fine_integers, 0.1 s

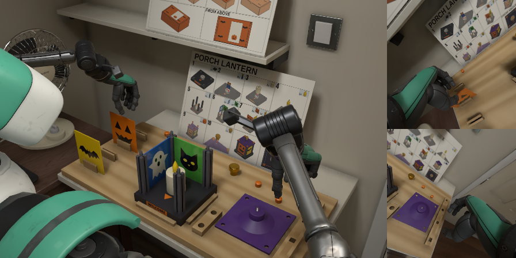R 493 -291 1046, 0 0 -100, 100 -6 0, 40, tips 15 19 124, 24 74 126, 7 74 125, -10 40 66, -21 40 59. L 593 266 1007, 0 0 -100, -100 7 0, 23, tips 16 -28 124, 22 -66 126, 4 -66 126, -12 -66 122, -28 -68 110. Base. Camera -119 -508 1556, 69 51 -52, 59 -81 0
49313,-29138,104552,-22795,-21567,-32,3982,1514,1921,12436,2420,7412,12565,660,7394,12500,-970,4033,6625,-2108,3954,5899,59289,26620,100692,-21394,22949,-8,2292,1553,-2792,12416,2153,-6595,12562,402,-6573,12582,-1245,-6636,12172,-2779,-6816,10950,0,0,0

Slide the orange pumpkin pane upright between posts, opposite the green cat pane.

49310,-29164,104535,-22796,-21567,-26,4012,1527,1964,12433,2416,7369,12563,658,7400,12497,-972,4032,6632,-2086,3957,5908,59411,28206,99536,-21454,22927,121,2321,1549,-2788,12412,2155,-6627,12563,404,-6580,12579,-1243,-6642,12169,-2781,-6857,10951,0,10,-3
